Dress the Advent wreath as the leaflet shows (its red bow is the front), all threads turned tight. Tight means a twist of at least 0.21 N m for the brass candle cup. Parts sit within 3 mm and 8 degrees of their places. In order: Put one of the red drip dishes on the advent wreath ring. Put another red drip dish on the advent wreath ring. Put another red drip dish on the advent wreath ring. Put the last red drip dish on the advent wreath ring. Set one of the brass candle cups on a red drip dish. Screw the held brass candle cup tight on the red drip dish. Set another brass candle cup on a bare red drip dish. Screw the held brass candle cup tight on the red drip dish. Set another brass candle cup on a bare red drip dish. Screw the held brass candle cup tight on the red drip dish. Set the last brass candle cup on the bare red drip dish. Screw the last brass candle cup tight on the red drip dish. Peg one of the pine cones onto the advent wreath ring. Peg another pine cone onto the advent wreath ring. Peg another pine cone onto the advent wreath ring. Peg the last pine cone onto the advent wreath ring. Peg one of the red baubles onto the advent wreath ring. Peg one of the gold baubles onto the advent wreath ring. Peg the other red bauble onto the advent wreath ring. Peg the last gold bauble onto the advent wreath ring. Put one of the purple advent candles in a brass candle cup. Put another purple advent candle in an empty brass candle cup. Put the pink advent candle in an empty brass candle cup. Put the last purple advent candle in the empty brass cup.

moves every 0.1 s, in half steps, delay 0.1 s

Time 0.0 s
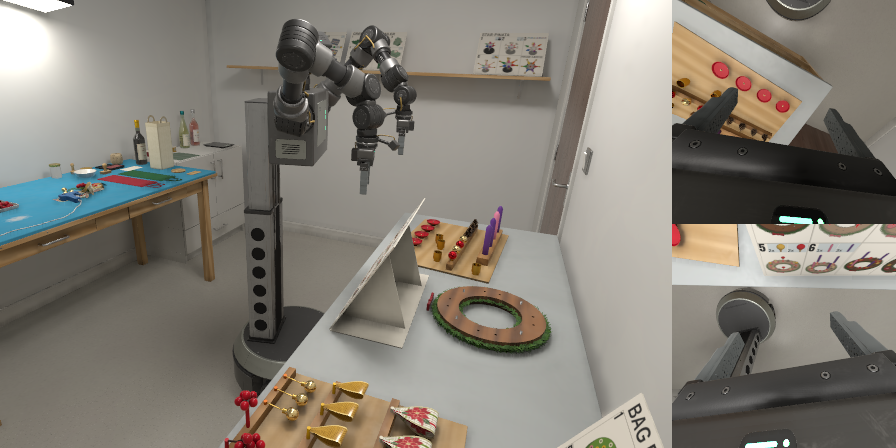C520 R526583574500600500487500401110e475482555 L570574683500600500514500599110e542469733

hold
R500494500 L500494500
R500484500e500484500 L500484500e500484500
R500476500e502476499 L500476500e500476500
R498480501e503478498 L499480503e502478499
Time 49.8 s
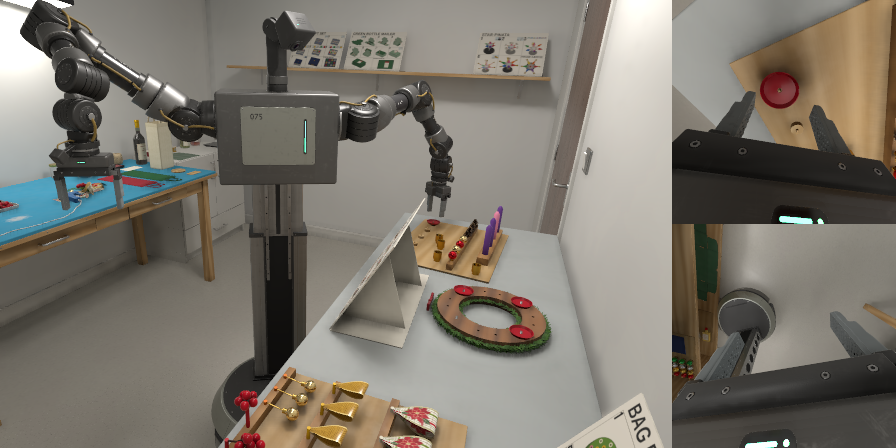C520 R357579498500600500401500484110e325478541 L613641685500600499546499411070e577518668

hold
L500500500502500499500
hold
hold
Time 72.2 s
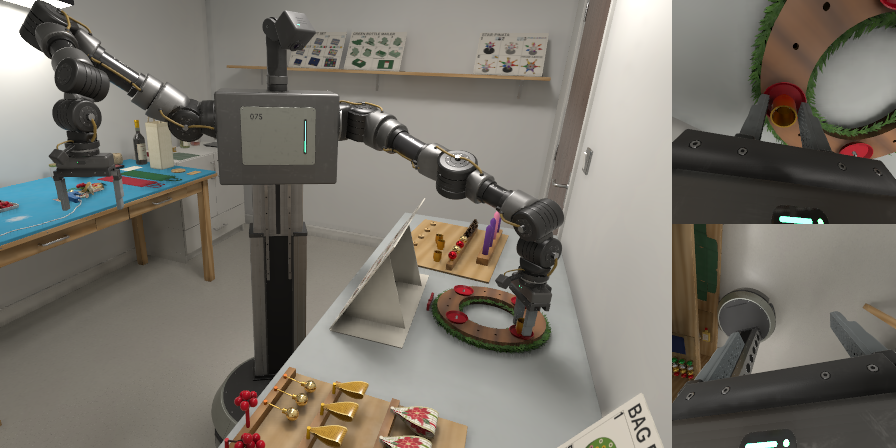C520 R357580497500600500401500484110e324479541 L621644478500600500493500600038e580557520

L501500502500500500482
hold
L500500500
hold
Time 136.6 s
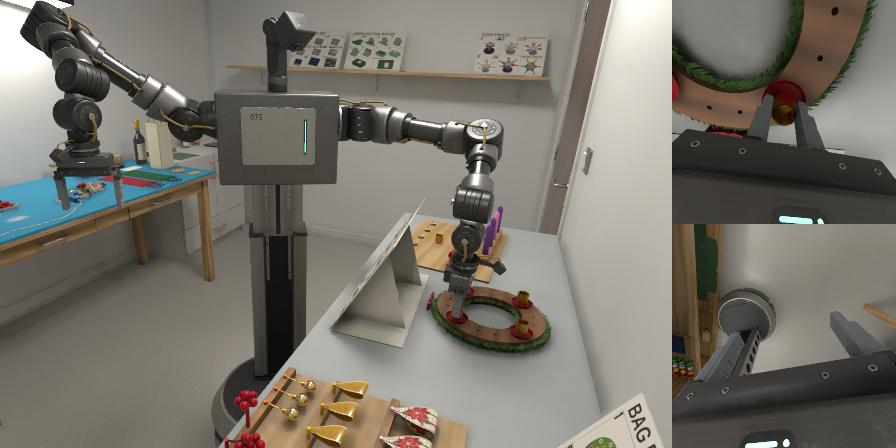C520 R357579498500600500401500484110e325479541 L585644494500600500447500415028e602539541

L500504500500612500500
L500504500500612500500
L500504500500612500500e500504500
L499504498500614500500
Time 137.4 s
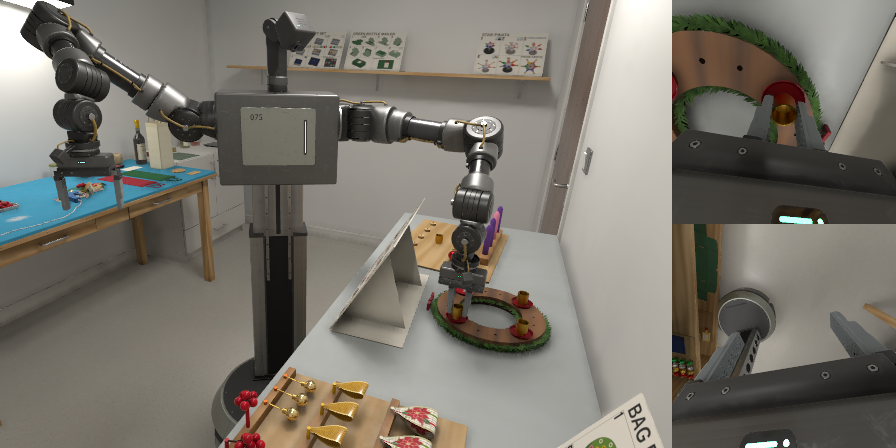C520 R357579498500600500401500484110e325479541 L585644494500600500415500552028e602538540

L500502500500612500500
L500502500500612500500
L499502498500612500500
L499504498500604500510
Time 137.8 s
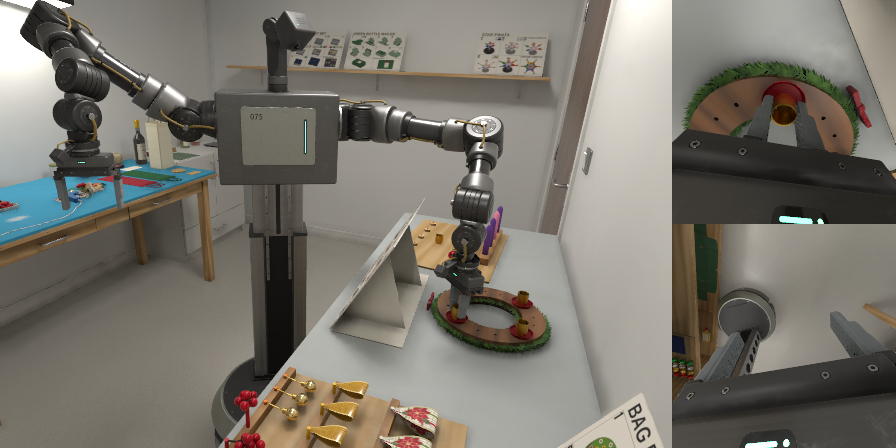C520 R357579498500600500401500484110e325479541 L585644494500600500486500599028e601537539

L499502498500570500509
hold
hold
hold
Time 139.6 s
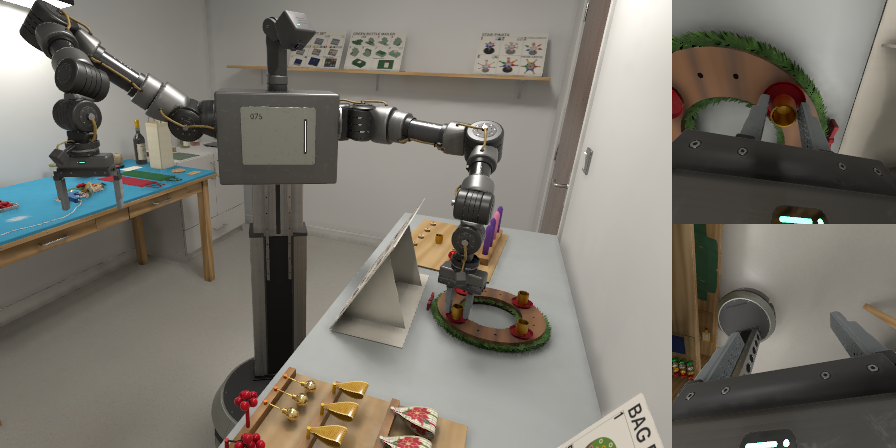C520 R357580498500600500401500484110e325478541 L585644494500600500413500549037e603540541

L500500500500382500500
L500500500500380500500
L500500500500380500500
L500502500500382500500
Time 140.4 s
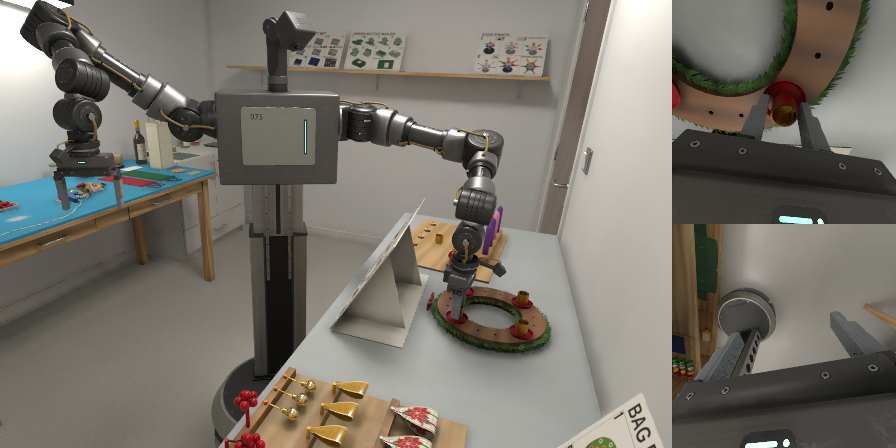C520 R357579498500600500401500484110e325479541 L585644494500600500459500409037e604546544

L500500500500382500500
L501500502500382500500
L501500502500382500500
L500500500501382502500e500508503
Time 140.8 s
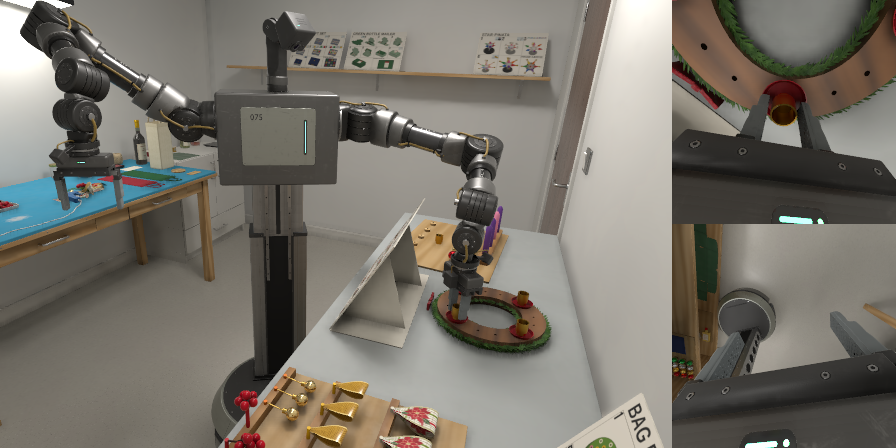C520 R357579498500600500401500484110e325479541 L585644494500600500540500408037e604549545

L500500500501382502500
L500500500500382500500
L498500501500382500500
L500498500500382500500
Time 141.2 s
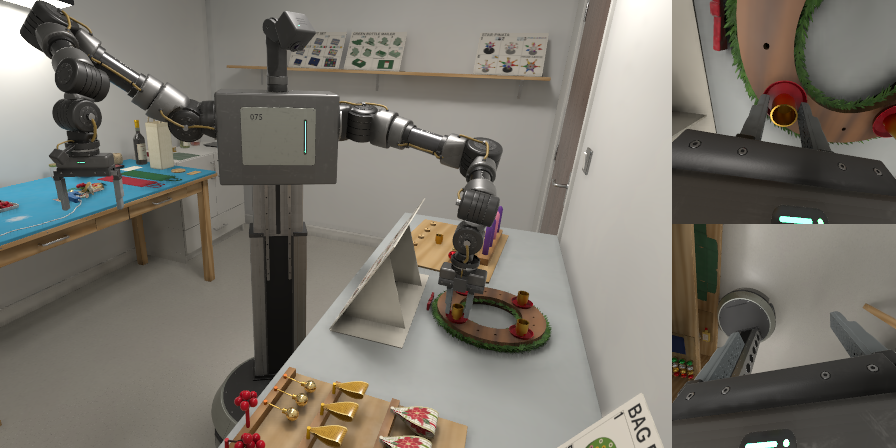C520 R357580497500600500401500484110e325479541 L585644494500600500594500467037e604552546

L500500500500382500500e500506503
L500500500500382500500e499492496
L499500498500384500500
L500500500500390500500
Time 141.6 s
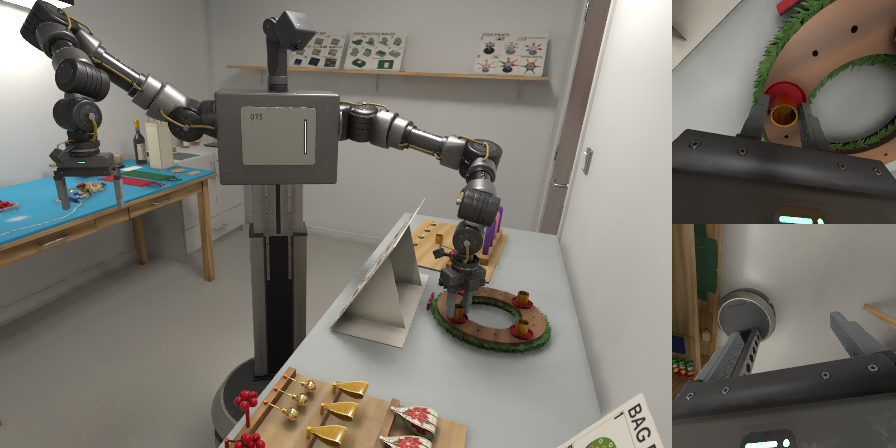C520 R357579498500600500401500484110e325478541 L585644494500600500588500547037e604553547

L498500501500428500500
hold
L500500500500494500500
L500500500500500500483
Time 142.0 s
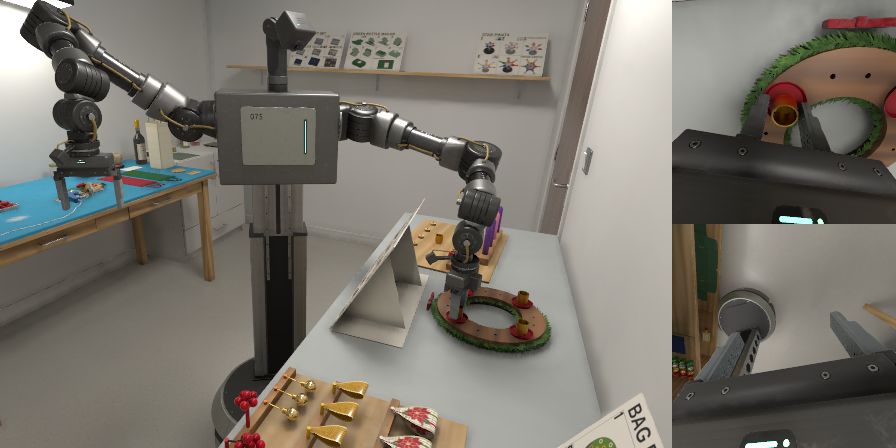C520 R357579498500600500401500484110e325478541 L585644494500600500561500579037e604554547

L500500500
hold
hold
hold
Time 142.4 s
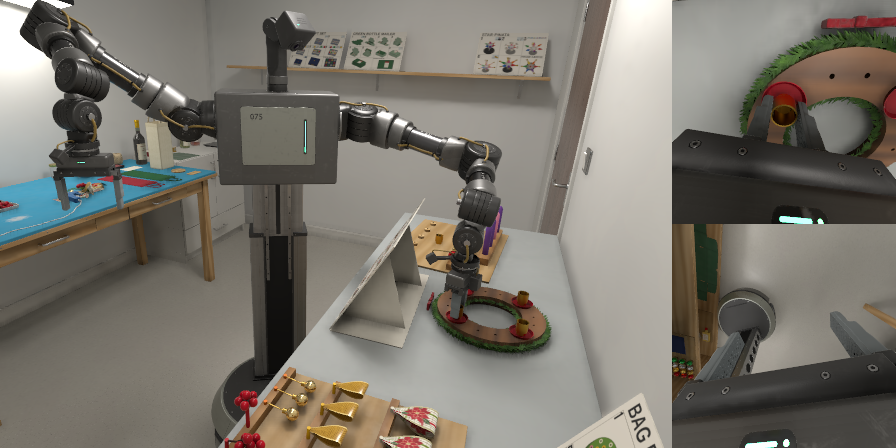C520 R357579498500600500401500484110e325478541 L585644494500600500561500579028e604554547

hold
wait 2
L500500500500546500500
L500500500500592500500
L500500500500616500500e501482494
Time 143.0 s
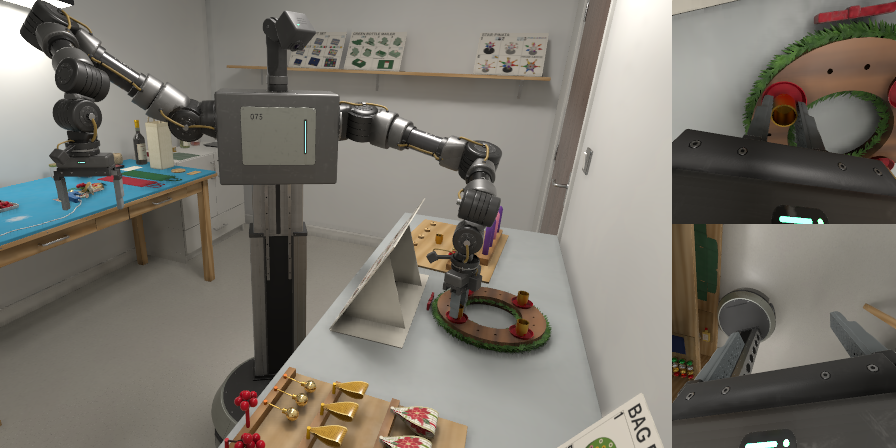C520 R357579498500600500401500484110e325478541 L585644494500600500576500565028e604554547

L499500498500616500500
L499500498500616500500
L499500498500616500500
L499500498500618500500
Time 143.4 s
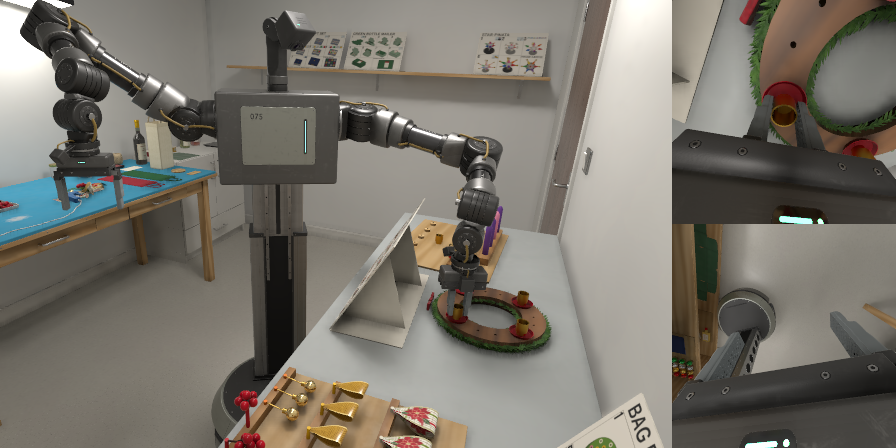C520 R357579498500600500401500484110e325478541 L585644494500600500599500489028e604551546

L499500498500618500500e498484491
L499500498500620500500
L499500498500618500500
L499500498500618500500
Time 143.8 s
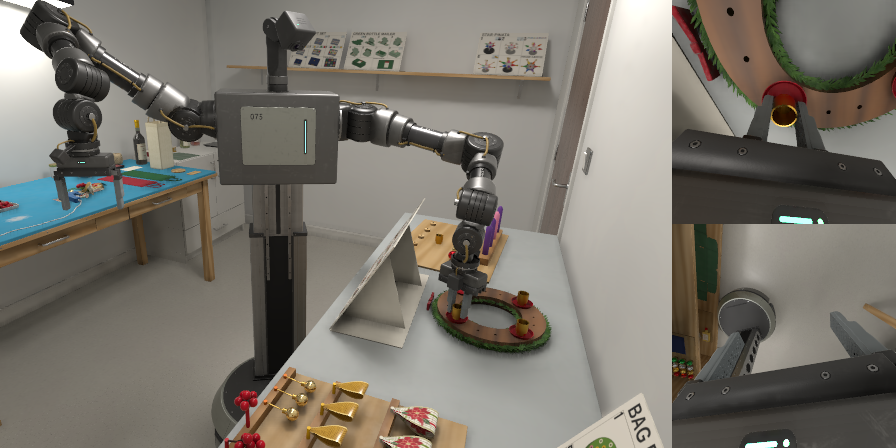C520 R357579498500600500401500484110e325479541 L585644494500600500559500419028e604548545

L499500498500618500500
L499500498500618500500e498482494
L499500498500618500500
L499500498500618500500
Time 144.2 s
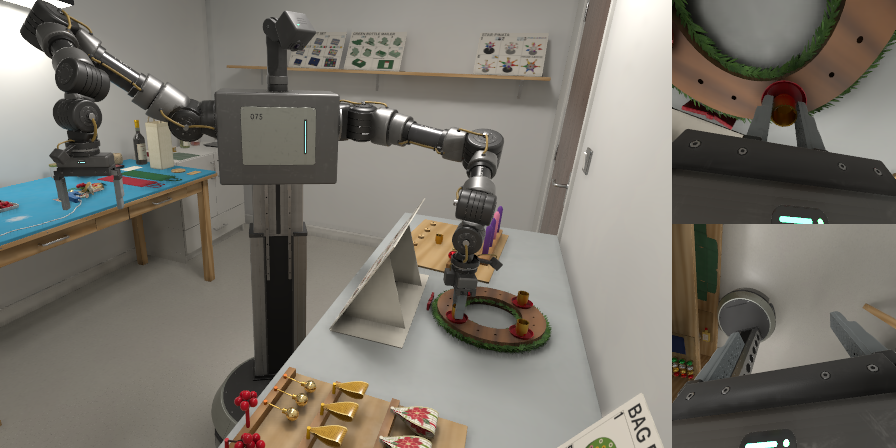C520 R357579498500600500401500484110e325478541 L585644494500600500481500402028e604546544

L499500498500620500500
L499500498500618500500e496478491
L499498498500618500500
L499498498500616500500
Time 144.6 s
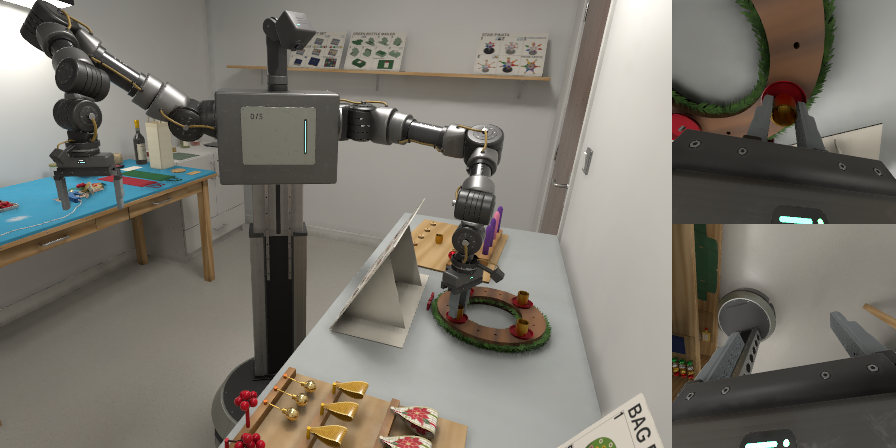C520 R357579498500600500401500484110e325478541 L585644494500600500414500448028e603543542

L499498498500616500500
L499498498500618500500
L500498500500618500500
L500498500500618500500
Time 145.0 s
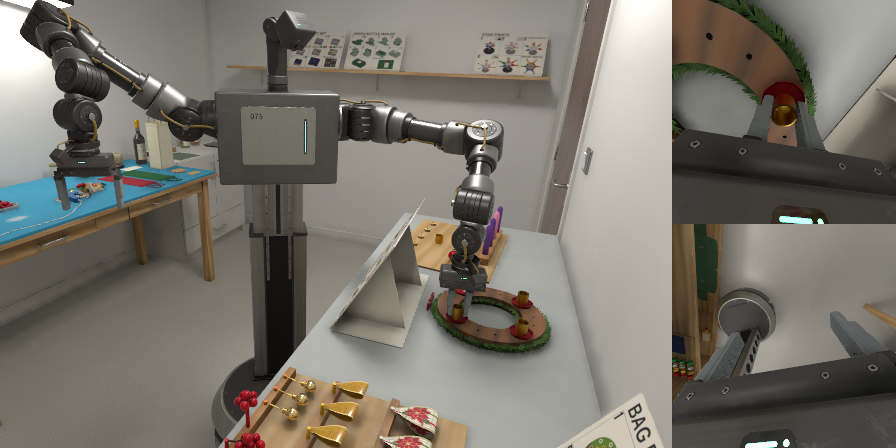C520 R357579498500600500401500484110e325478541 L585644494500600500404500527028e602540541

L500498500500618500500
L499498498500618500500e497494500
L499498498500618500500e500502503
L499498498500618500500
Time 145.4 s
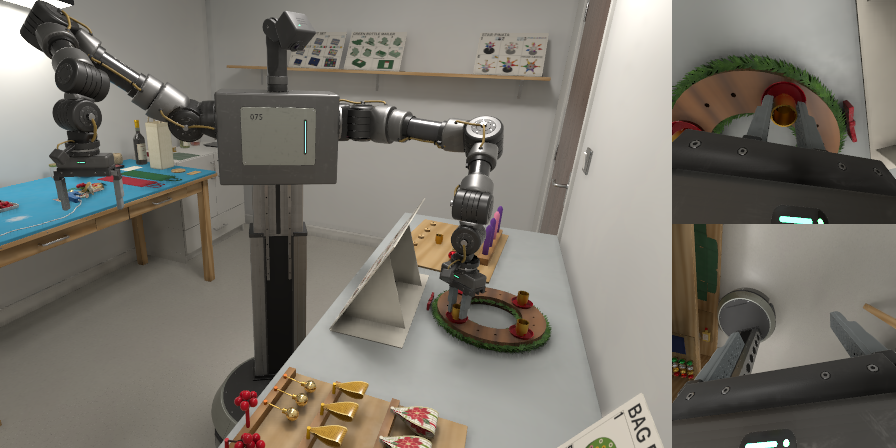C520 R357580498500600500401500484110e325479541 L585644494500600500455500589028e602537540

L499498498500612500510
L499498498500572500509
L499498498500528500500
hold
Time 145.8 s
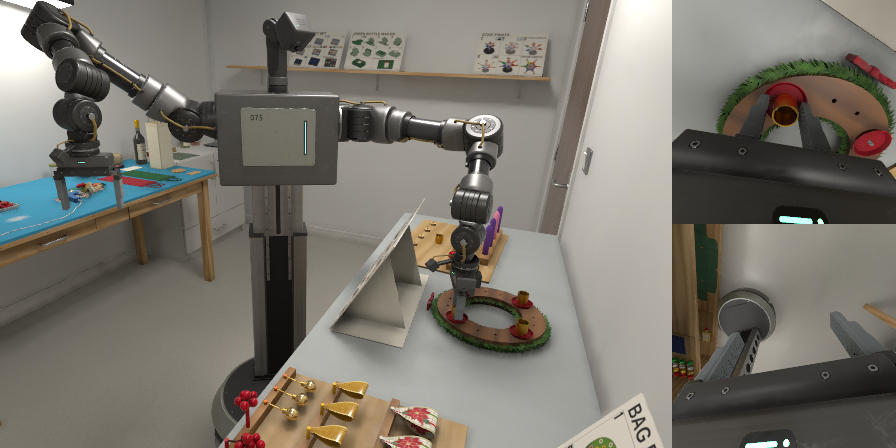C520 R357579498500600500401500484110e325479541 L585644494500600500516500599038e601536539

hold
hold
hold
hold
L500500500500454500500
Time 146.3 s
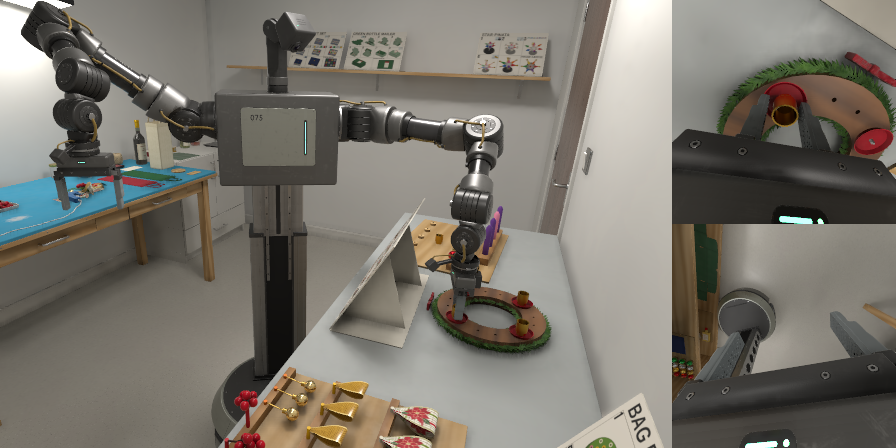C520 R357579498500600500401500484110e325479541 L585644494500600500517500599037e601536539

L501500502500408500500
L501500502500384500500
L501500502500384500500
L500500500500384500500
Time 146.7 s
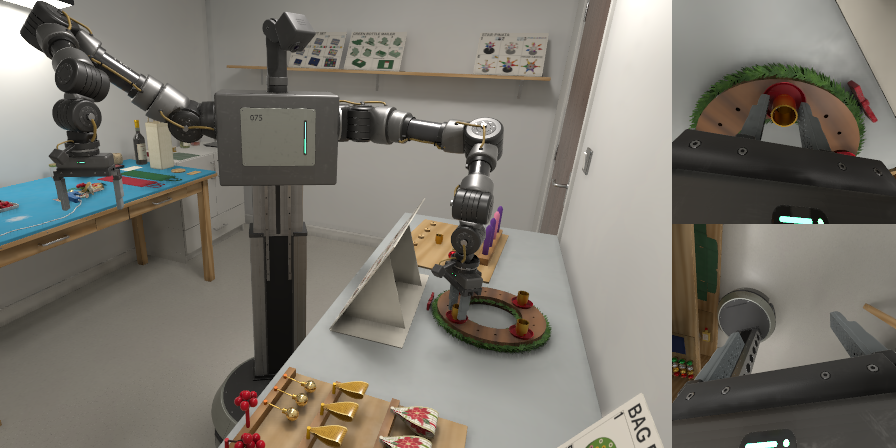C520 R357579498500600500401500484110e325479541 L585644494500600500466500594037e602539540

L500500500500382500500
L500500500500382500500e503512508
L500500500499382498500
L500500500500382500500
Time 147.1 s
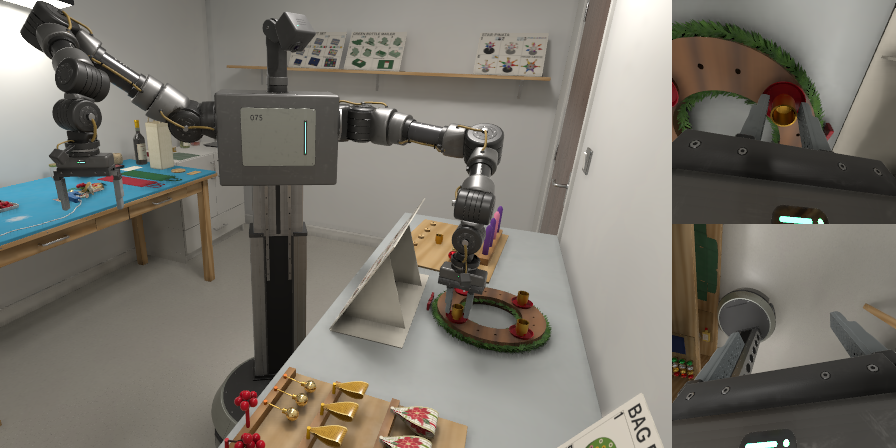C520 R357579497500600500401500484110e325478541 L585644494500600500405500530037e603543543

L500500500500382500500
L500500500500382500500
L498500501500382500500e502510506
L500500500500380500500
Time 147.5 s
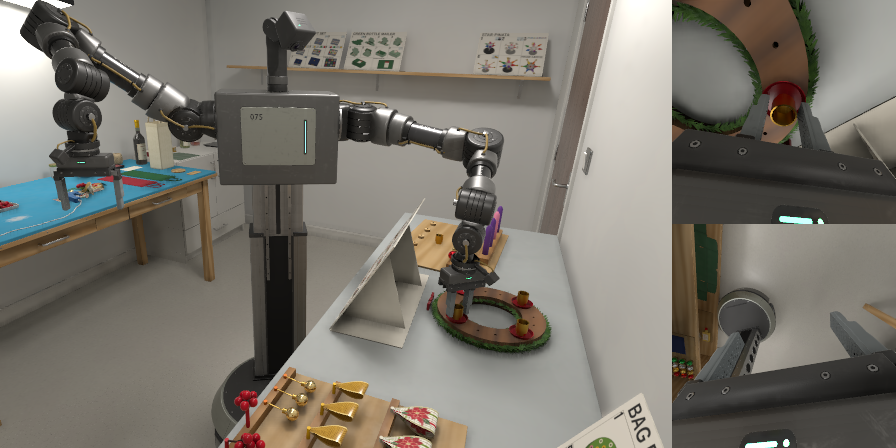C520 R357579498500600500401500484110e325479541 L585644494500600500409500460037e603546544

L500500500500382500500
L500500500500382500500
L500500500500382500500
L500500500500384500500
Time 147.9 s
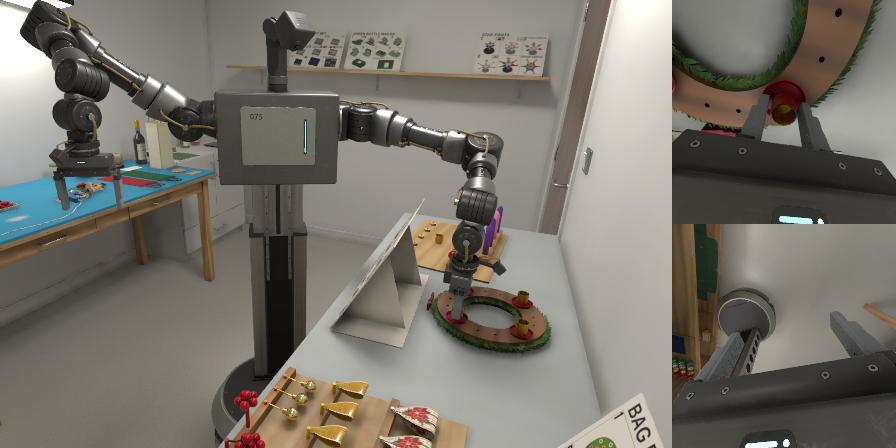C520 R357579498500600500401500484110e325478541 L585644494500600500469500405037e604548545

L501500502500382500500e501510504
L500500500500382500500
L500500500500384500500
L500500500500384500500
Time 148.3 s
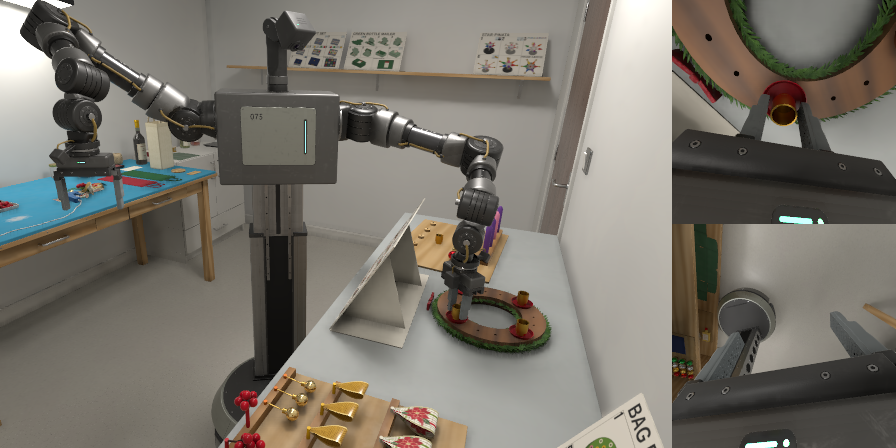C520 R357579498500600500401500484110e325478541 L585644494500600500549500413037e604551546

L500500500500382500500e500508503
L500500500501382502500
L500500500501382502500e500498500
L498500501500382500500
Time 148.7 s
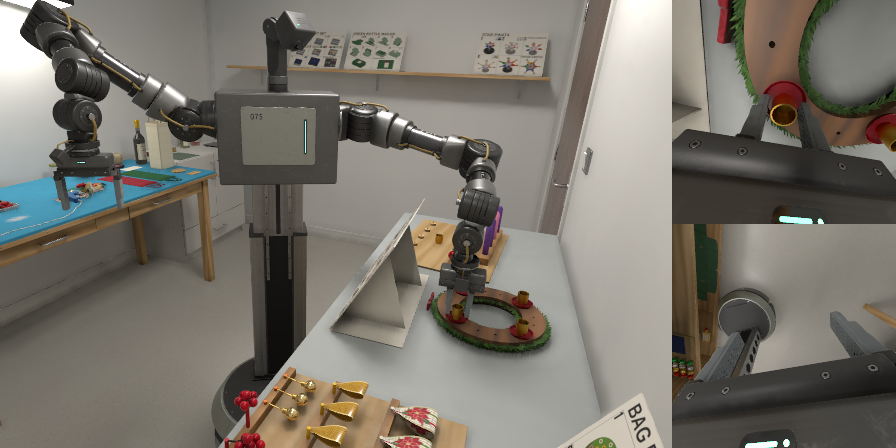C520 R357579498500600500401500484110e325478541 L585644494500600500597500477037e604553547

L500498500500382500500e500502500
L498500501500382500500
L500500500500390500500
L500500500500428500500
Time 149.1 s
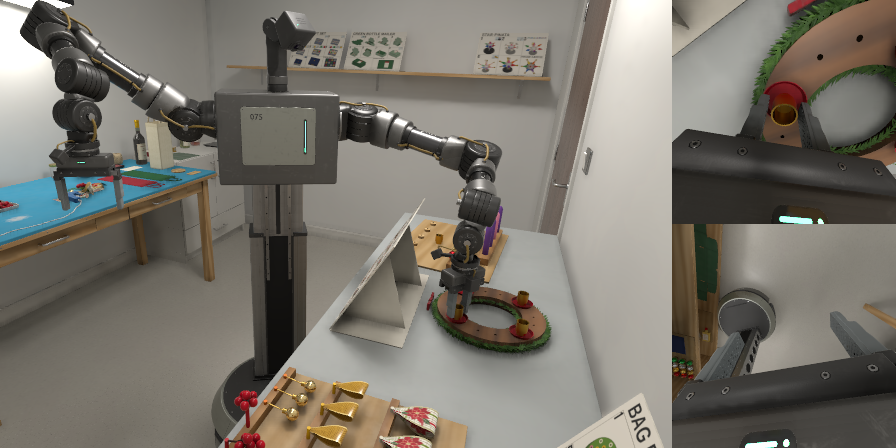C520 R357579498500600500401500484110e325479541 L585644494500600500583500556037e604554547

L500500500500470500500
hold
L500500500500500500482
hold
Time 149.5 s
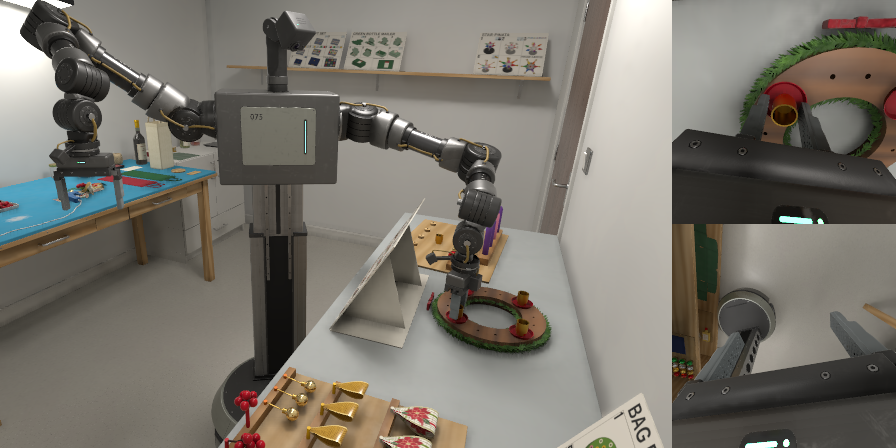C520 R357579498500600500401500484110e325479541 L585644494500600500561500580037e604555547

hold
hold
hold
hold
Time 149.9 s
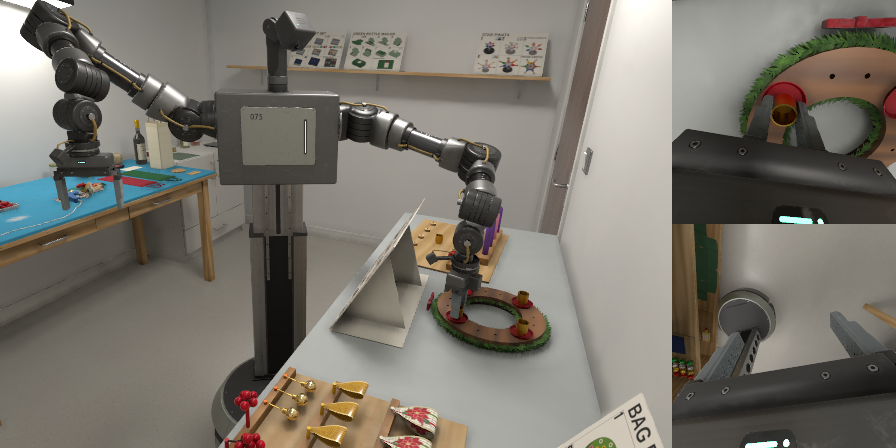C520 R357579498500600500401500484110e325479541 L585644494500600500561500579028e603555547

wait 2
L500500500500546500500
L499500498500592500500e502486499
L499500498500616500500
L499500498500616500500
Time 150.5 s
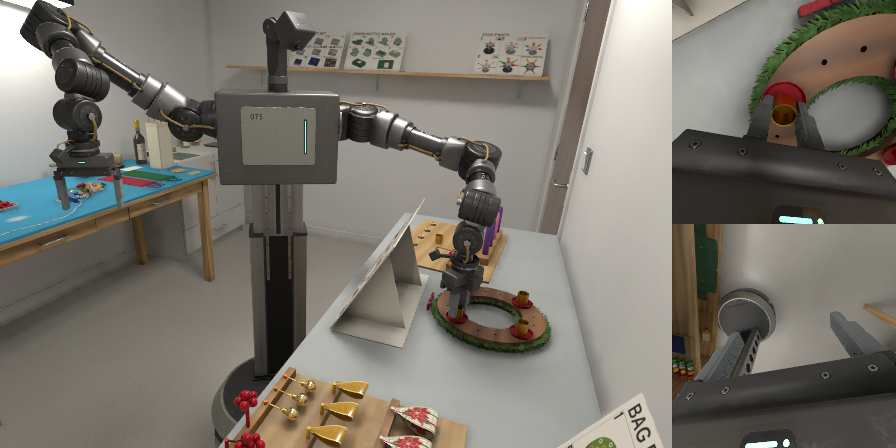C520 R357579498500600500401500484110e325478541 L585644494500600500587500549028e604554547

L500500500500620500500
L500498500500618500500
L500498500500618500500e501482494
L499498498500618500500
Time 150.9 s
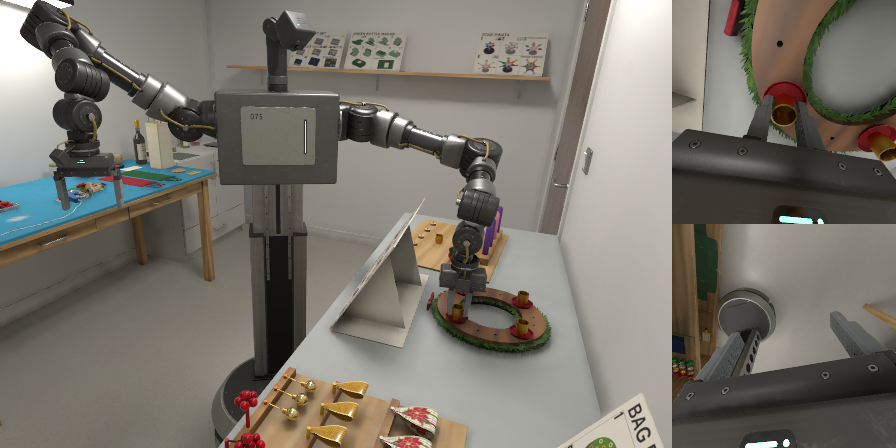C520 R357579498500600500401500484110e325479541 L585644494500600500591500459028e604551546

L499498498500616500500
L499498498500618500500
L499498498500618500500e498480491
L499498498500618500500
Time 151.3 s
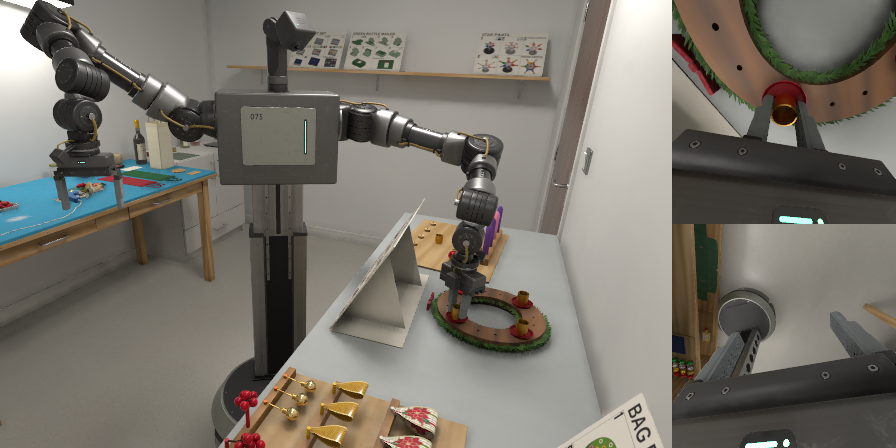C520 R357579498500600500401500484110e325479541 L585644494500600500541500409028e604549545

L500498500500618500500
L500498500500618500500
L500498500500618500500
L499498498500618500500
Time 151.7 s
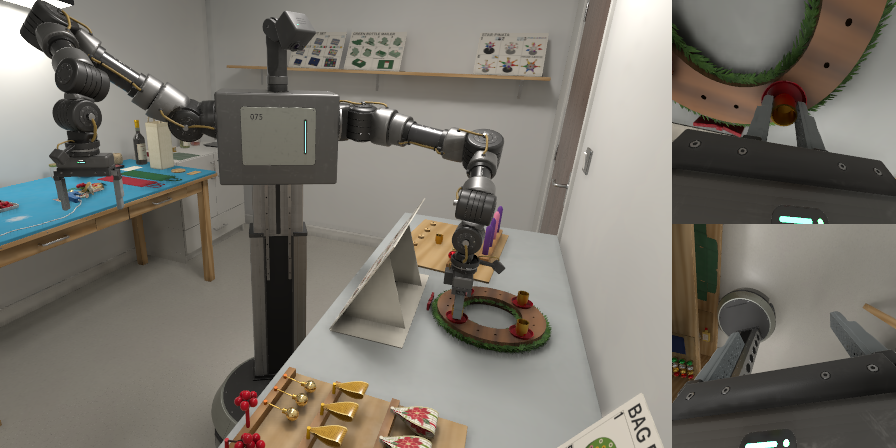C520 R357579498500600500401500484110e325479541 L585644494500600500461500408028e604546544

L499498498500618500500e497480492
L499498498500620500500
L499498498500618500500
L499498498500616500500
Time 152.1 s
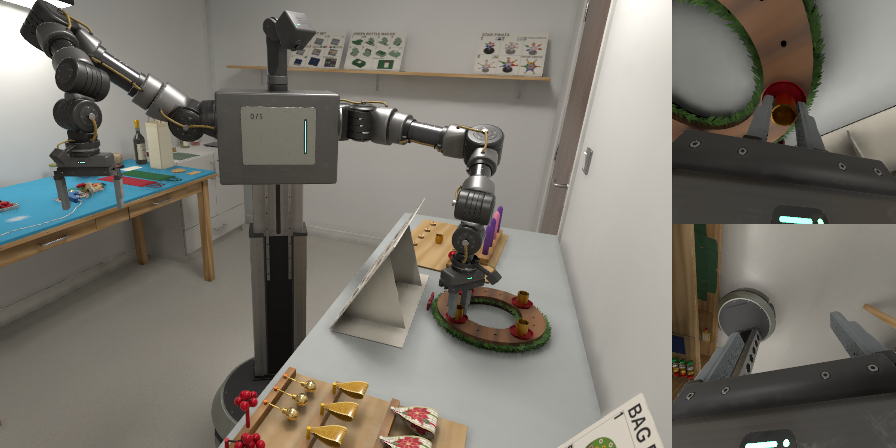C520 R357579498500600500401500484110e325478541 L585644494500600500406500467028e603543543

L500498500500618500500
L500498500500618500500e496480491
L500498500500618500500
L499498498500618500500
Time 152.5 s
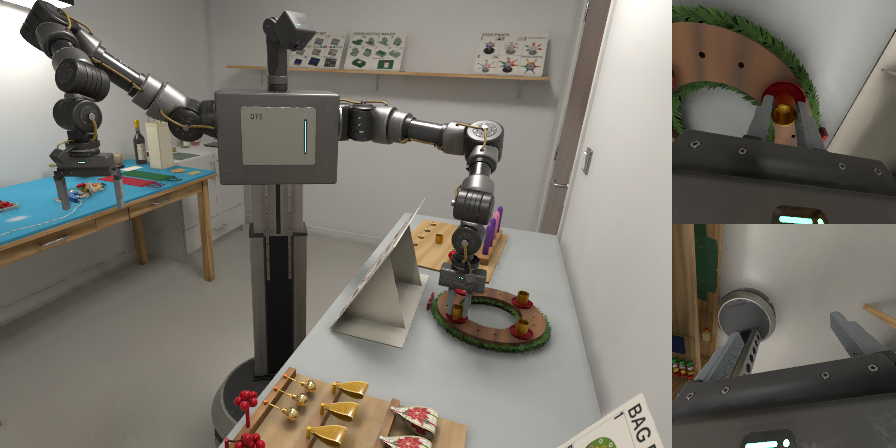C520 R357579498500600500401500484110e325478541 L585645494500600500411500546028e602540541

L499498498500618500500e498494497
L499498498500618500500
L499498498500618500500
L499498498500612500510
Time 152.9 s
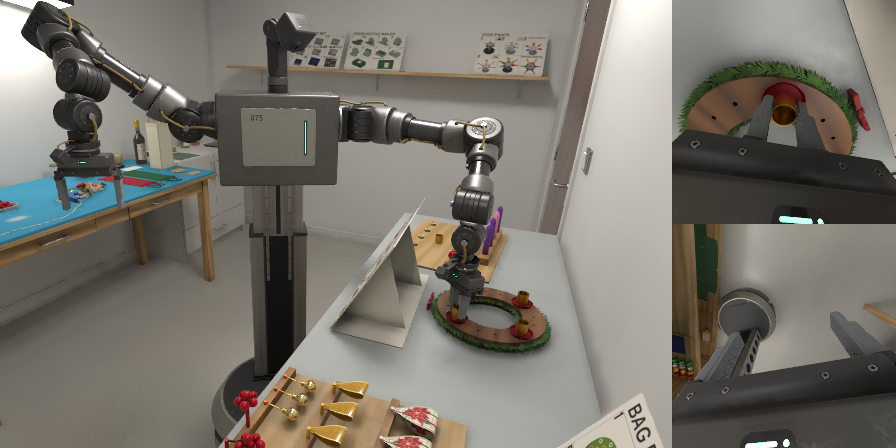C520 R357579498500600500401500484110e325479541 L585645494500600500474500597028e602538540

L499498498500572500509
L499498498500530500500
hold
hold
